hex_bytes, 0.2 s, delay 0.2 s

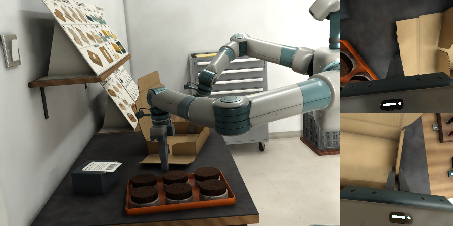R 66 495 1743, -34 94 10, 27 0 96, 9. L -58 504 1309, 0 100 1, 27 -1 96, 0. Base. Camera 519, -2 23 97, 100 8 0

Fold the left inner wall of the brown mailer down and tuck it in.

800800800800800800FFF7F78717397599047E7FF8800800800
